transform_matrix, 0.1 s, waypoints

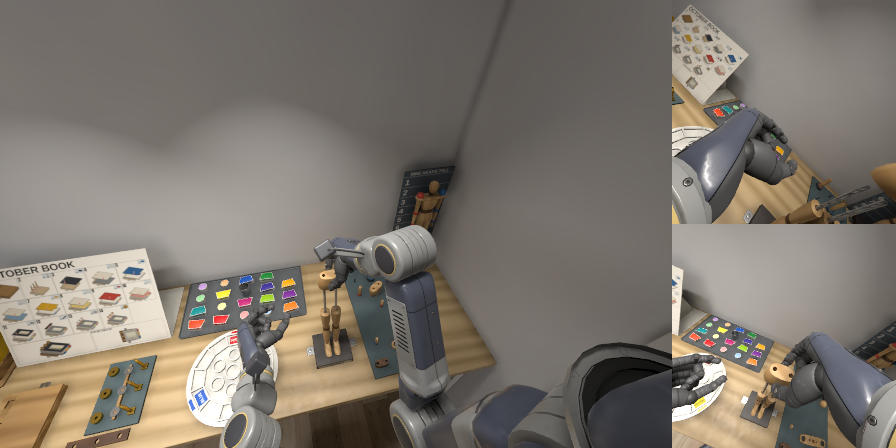R 438 -77 1166, 0 34 -94, 100 -1 0, 14, tips 15 26 124, 15 65 125, 6 45 63, -10 42 56, -22 42 51. L 429 50 1077, 72 -61 -34, -65 -76 0, 17, tips 15 -24 124, 15 -69 126, 6 -43 75, -10 -40 66, -22 -39 60. Base. Camera 113 -18 1634, 71 -16 -69, -21 -98 0
right matrix: 0.008 1.000 -0.001 0.438 0.940 -0.007 0.341 -0.077 0.341 -0.004 -0.940 1.166; gripper: 0.014; thumb: 0.015 0.026 0.124; index: 0.015 0.065 0.125; middle: 0.006 0.045 0.063; ring: -0.010 0.042 0.056; little: -0.022 0.042 0.051
left matrix: 0.258 -0.646 0.718 0.429 -0.221 -0.763 -0.607 0.050 0.940 -0.002 -0.340 1.077; gripper: 0.017; thumb: 0.015 -0.024 0.124; index: 0.015 -0.069 0.126; middle: 0.006 -0.043 0.075; ring: -0.010 -0.040 0.066; little: -0.022 -0.039 0.060
base: 0.000 0.000 0.000

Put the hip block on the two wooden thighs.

right matrix: 0.004 1.000 0.007 0.438 0.940 -0.006 0.341 -0.077 0.341 0.006 -0.940 1.154; gripper: 0.000; thumb: 0.016 0.043 0.119; index: 0.017 0.048 0.120; middle: 0.006 0.044 0.064; ring: -0.011 0.042 0.056; little: -0.021 0.041 0.051
left matrix: 0.259 -0.640 0.724 0.429 -0.219 -0.768 -0.601 0.049 0.941 -0.003 -0.339 1.077; gripper: 0.018; middle: 0.006 -0.044 0.074; little: -0.021 -0.039 0.060
base: 0.001 0.000 0.001
